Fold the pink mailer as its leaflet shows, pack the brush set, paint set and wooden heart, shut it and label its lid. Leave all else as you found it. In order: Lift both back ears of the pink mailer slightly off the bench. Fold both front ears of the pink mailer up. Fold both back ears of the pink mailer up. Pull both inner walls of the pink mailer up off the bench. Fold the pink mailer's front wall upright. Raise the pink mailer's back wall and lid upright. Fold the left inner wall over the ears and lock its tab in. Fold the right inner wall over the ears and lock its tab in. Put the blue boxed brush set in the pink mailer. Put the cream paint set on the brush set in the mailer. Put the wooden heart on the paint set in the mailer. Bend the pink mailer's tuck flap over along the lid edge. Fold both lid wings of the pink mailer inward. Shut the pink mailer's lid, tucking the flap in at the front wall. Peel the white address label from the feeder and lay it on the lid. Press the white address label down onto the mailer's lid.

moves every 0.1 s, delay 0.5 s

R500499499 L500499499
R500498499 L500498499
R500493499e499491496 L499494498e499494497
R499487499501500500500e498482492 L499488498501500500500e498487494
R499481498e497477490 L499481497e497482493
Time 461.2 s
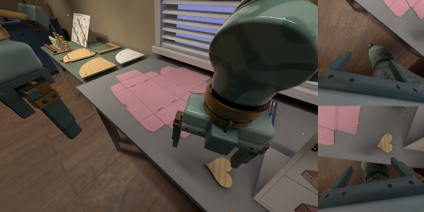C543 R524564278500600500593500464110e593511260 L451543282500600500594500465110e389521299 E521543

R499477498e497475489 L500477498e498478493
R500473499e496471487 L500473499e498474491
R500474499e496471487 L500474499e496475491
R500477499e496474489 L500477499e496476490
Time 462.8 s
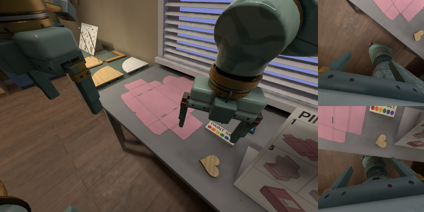C543 R529563292501600501593500464110e594508261 L456542295500600501594500465110e392521303 E521543

R500481500e496480494 L500481499e498480494
R500480499e496479494 L500480500e498479494
R500479499e496478493 L500479500e498477493
R500481500e496479494 L501481500e498479494
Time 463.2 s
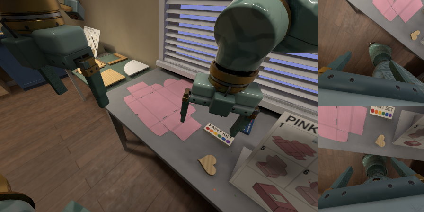C543 R530564296501600501593500464110e594507262 L458542300500600501594500465110e393519304 E521543

R500483501499500500500e496481495 L501483500e499480494
R500486501e497484496 L501486501e498483495
R500492500e498487497 L500490501e498487496
L500496501499500500500e498493498
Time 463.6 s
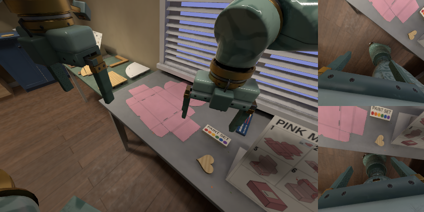C543 R532564300501600501593500464110e594507263 L459543304500600501594500465110e394520305 E521543

R500499500
hold
hold
hold
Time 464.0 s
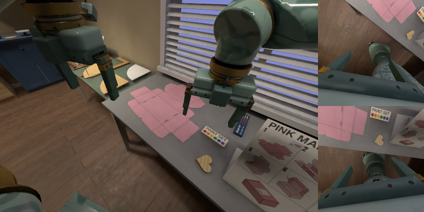C543 R533565303501600500593499465110e594507264 L461544307500600501594501465110e395519306 E521543

hold
B501504498
B502510495
B504517491
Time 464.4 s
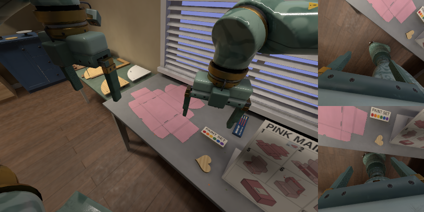C543 R533567304501600500593499464110e594507264 L461546308500600500594500465110e395519306 E521543

B505523488
B507530484
B509536481
B510542478
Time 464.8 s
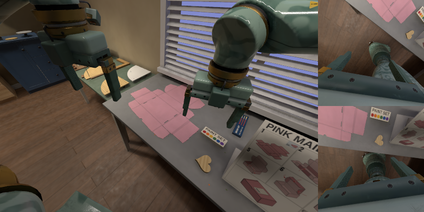C543 R533567304501600500593500464110e593507264 L461546308499600500594500465110e394519306 E521543

B511547475
B512551472
B514555470
B515560468
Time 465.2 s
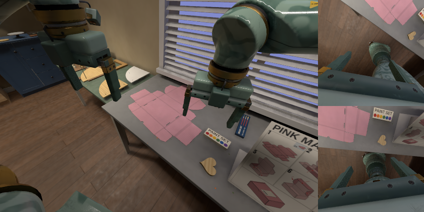C543 R533567304501600500593499464110e595507264 L461546308499600500594500465110e395519305 E521543

B516563467
B516564466
B516566465
B516566465
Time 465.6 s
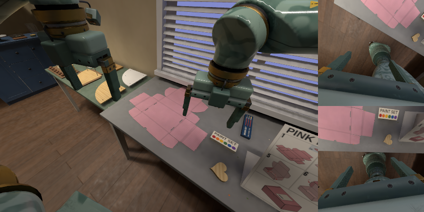C543 R533567304501600500593499464110e595507264 L461546308500600500594500465110e396519304 E521543

B517567464
B517566465
B517565465
B516563467
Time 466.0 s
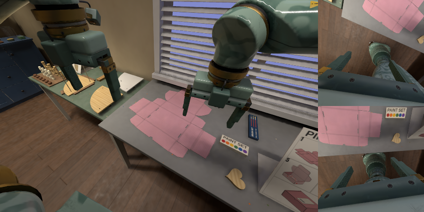C543 R533567304501600500593499464110e596507264 L461546308500600500594500465110e396519303 E521543

B515561468
B514557469
B513553471
B512548474
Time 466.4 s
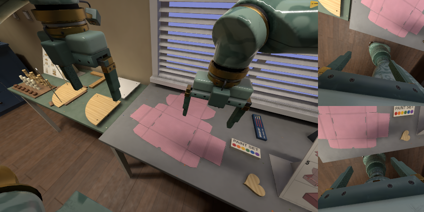C543 R533567304501600500593499464110e596506263 L461546308500600500594500465110e396519303 E521543

B510544477
B509538480
B508533483
B506526486
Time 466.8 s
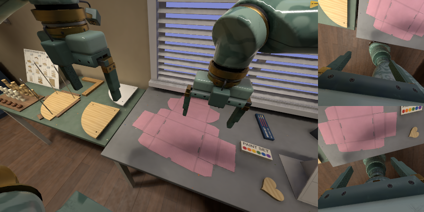C543 R533567304501600500593499464110e596506263 L461546308500600500594500465110e396519303 E521543

B504520490
L501499498 B503513493
hold
hold
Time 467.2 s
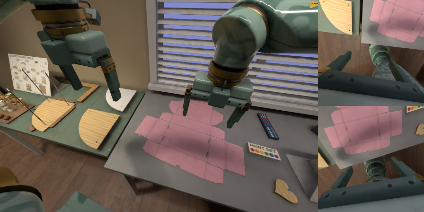C543 R533567304501600500593499464110e595506264 L461546308500600500594500465110e396519304 E521543

hold
hold
hold
hold
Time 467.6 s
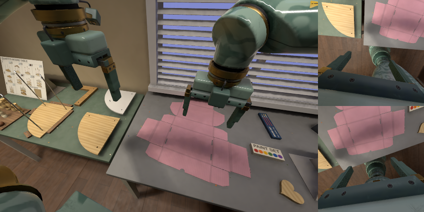C543 R533567304501600500593499464110e594506264 L461546308500600500594500465110e395519306 E521543

hold
E499500
E486507
E459519
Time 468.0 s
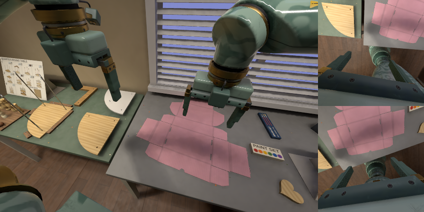C543 R533567304501600500593499464110e594506264 L461546308500600500594500465110e395519306 E521543

E428534
E407544
E408544
E430533
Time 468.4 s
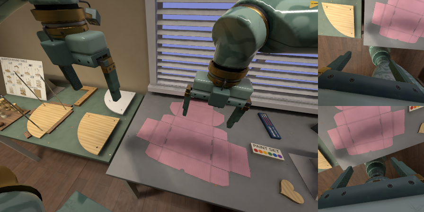C543 R533567304501600500594499465110e593506264 L461546308500600500594500465110e394519306 E521543

hold
hold
hold
hold
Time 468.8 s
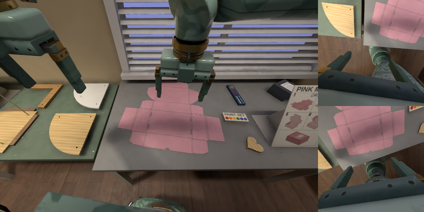C551 R511564312501600500600499492110e580504291 L440543295500600500600500493110e377516275 E505551

hold
hold
R502499498498502501500 L503500499498499498500
R511499492488510504500 L514502498489494490500
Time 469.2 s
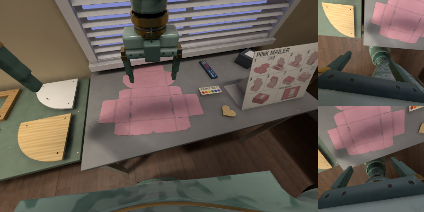C556 R495562314501600501599499511110e567502306 L429541284500600500599500511110e371514252 E494556

R521497485476518508500 L527503498478488481500
R528495484470522509500 L533501500472485478500
R529491485468522509500 L531496501471484478500
R531487484467522508500 L528491502470483479500
R533484485466523508500 L526488504468483479500
R536482488465522508500 L523486509468484481500
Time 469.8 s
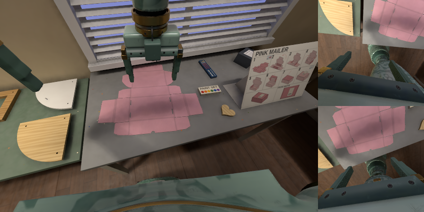C556 R497562312498600494600502506110e570504307 L431542284506600494599495515110e371516254 E494556

R539480491465521508500 L519484514468484482500
R543477492465521507500 L515482518468485483500
R547474493464520507500e546520464 L511481522466485483500e503519505
R551472495464519507500e543516459 L506482527465486484500e502518503
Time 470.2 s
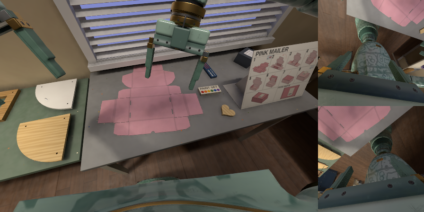C556 R508559306478587456595509471110e589516306 L444540284541582460587478544110e373525262 E494556

R547471499465519508500e537514459 L505483532465486484500e503519503
R517471510467519509500e521512475 L520483538467483482500e506520506
R483470523467520511500e504509495 L535482544468480481500
R456469536466520512500 L535481546468481481500
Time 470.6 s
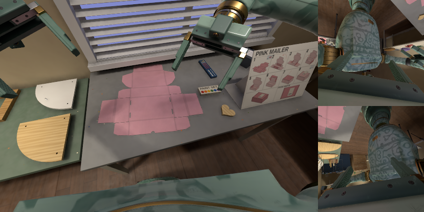C556 R524551302451554432580496440110e609529297 L452534289569545443568485571110e374535266 E494556

R445469545464519513500 L525481546468482482500
R451469547463517513500 L513482546467484481500
R464472546463514513500 L503486546465486480500
R478476546463511513500e487511512 L494491547464488480500e504521497
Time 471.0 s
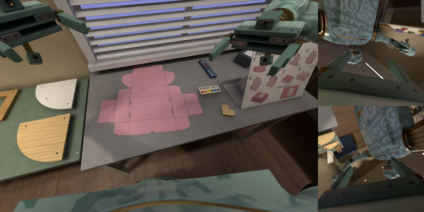C556 R540539302427513432562470428110e623535282 L457527303587498450550510586110e376543268 E494556

R488482547461509514500e489511510 L487497546464489480500e503520495
R496489547461508515500e492513506 L480505544466491479500e503523493
R501495547462506515500 L476512542466492479500
R507502548462504516500 L472520540466493478500
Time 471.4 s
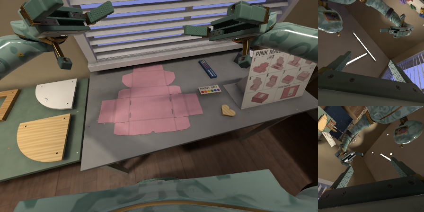C556 R521526318414471458551444434110e618539289 L468519322589458484534540585110e380552271 E494556

R512509548461503517500 L471524535468495479500
R515518546462502517500e497513500 L480518522479497486500
R515521540466501515500
R509515524479501510500
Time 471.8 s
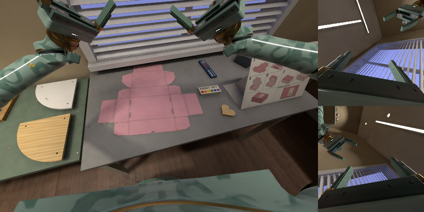C556 R515519338419441494556426464110e613544293 L463518342573436524539568562110e382561270 E494556

R503506508 L501498498501499500500
hold
R499499499499500500500 L500499499
hold
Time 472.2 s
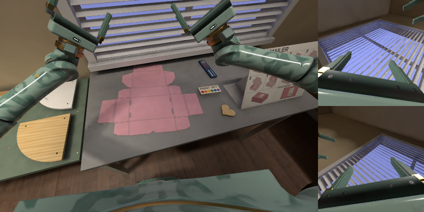C556 R519522358434432533572431502110e611550294 L453527356553437557556576533110e384571265 E494556

hold
hold
hold
L500499499
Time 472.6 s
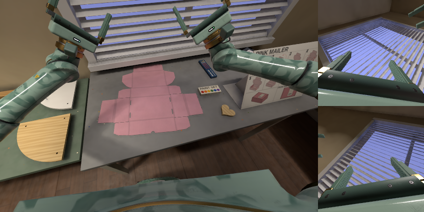C556 R522526364441434546578439513110e611552294 L452527356551436558556576533110e384572265 E494556

R500498499 L500498499
hold
R500499499
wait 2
R483521502500501483500 L510520510494496514500
R468543504499503467500 L518542520488491528500
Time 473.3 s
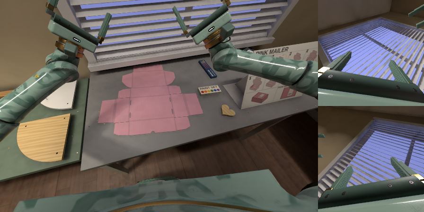C556 R522526364441435547578439514110e611552294 L452527356551436558556576534110e384572265 E494556

R467556505498503459500 L516554523486489534500
R474562505497503458500e501485502 L509558521486489534500
R485565505498503458500e501486502 L501559518485490534500
R494564505498504459500e500495501 L494558515485490533500
R500552502498502467500e501508498 L489548510485492524500e505508499
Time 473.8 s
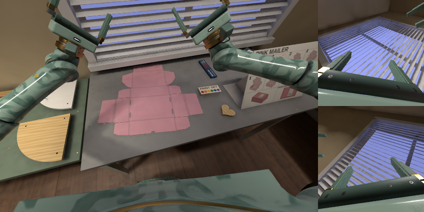C556 R519529364435440547573432513110e611551294 L454529358555442560550580532110e384571265 E494556

R503537498498500477500e500528493 L489537505486493514500e504507498
R508529501499501482500e500531492 L490530502486494509500e502503500
R510527503499502483500 L490528501486494508500
R511530502497503481500 L491529501484494505500
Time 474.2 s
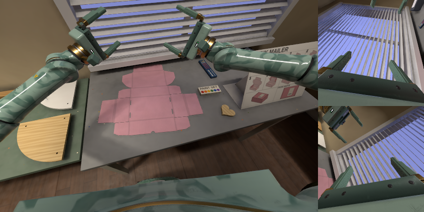C556 R508554367415486551524404512110e611546295 L458553367562485577501598518110e384572265 E494556

R519543501490506476500 L493531497477491494500
R528553500482510474500 L496533493469487483500
R525544497474516486500 L497533490465483478500
R515531494469522501500 L497532488465481478500
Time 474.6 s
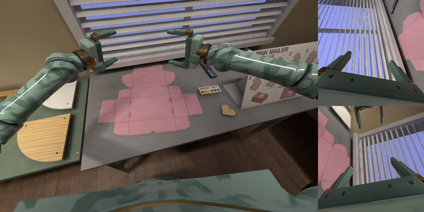C556 R509572368418519554486402513110e611555293 L454571370553516583475597497110e385575265 E494556

R509523491468526508500 L497530484466480480500
R508520490469527508500 L496529482467479482500
R508518488470527507500 L496527481468477484500
R509518487471528506500 L496526479468475485500
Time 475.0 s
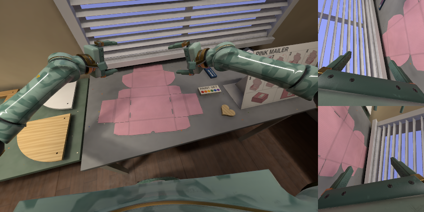C556 R517589368433550555458414528110e610555293 L451584369545540580484592463110e387576266 E494556

R509516486473529505500 L495523477470474487500
R509515485474530505500 L494521476471473490500
R510514484475531503500 L493519475472472492500
R511513484476531502500 L493517475473471494500
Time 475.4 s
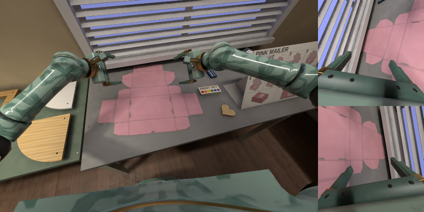C556 R523600365448571548480435574110e608555295 L449596363539564566525562426110e389577267 E494556

R512512482476533501500 L491516472473469496500
R512511480476535499500 L489513471473467498500
R513509480478537498500 L488511471474465501500
R513508481480536496500 L487508472476466503500
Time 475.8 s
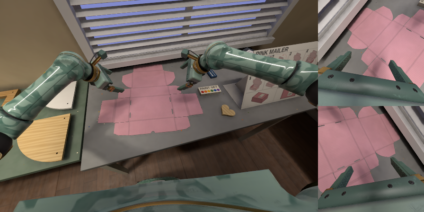C556 R527607360460584536520469593110e607554297 L447607354531582548562520424110e389575269 E494556

R514507481481536495500 L487505474480468506500
R514505483483535494500e495486506 L488503479484473507500
R512503485487531493500e496486505 L493501487491483504500
R510502488491525494500e496491504
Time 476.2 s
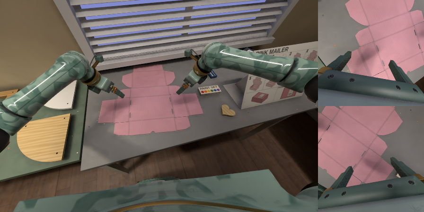C556 R532612353473594521563500578110e605552299 L443614342521595525590491458110e389572271 E494556

R506501493495514496500 L500499499499499500500
L500499500
hold
hold
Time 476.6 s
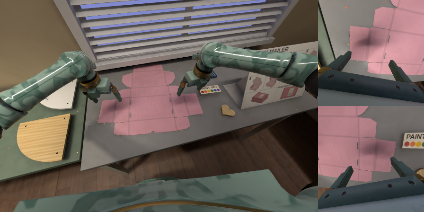C556 R538616345487599506593510534110e603548301 L437616332507600503600493505110e388566274 E494556

R491513517500500501489 L505512519500501499489
R482526534499500502478 L510525538500501498478
R478534544499500503500 L513533549500500498500
R478533544500500503489 L513532549501500498489
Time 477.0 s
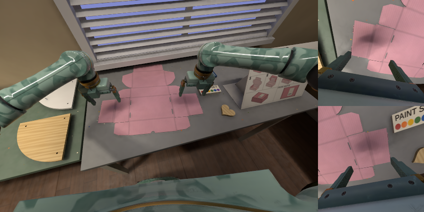C556 R541616342494600500599506511110e602545302 L437616331506600500599494511110e388565274 E494556

R480530541 L513529545502500498500
R481528538501500502500 L512528541502500498500
R487525527 L508525529
R494522511 L504521513
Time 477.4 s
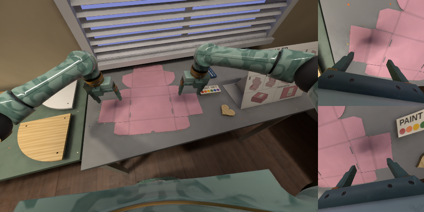C556 R537622349493600499599507511088e595549305 L439621339507600500599493510088e394568279 E494556

R499515502 L501515502502500500500
R500510500 L500510499
R500506500 L500506500
R500505500
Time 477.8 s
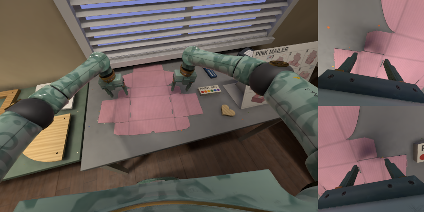C556 R528634366490599497599510510077e573559310 L444634358511599500599490510077e415570289 E494556

hold
hold
R495504500500499498500 L503504501499500502500
R491503500500499495500 L506503502499500505500
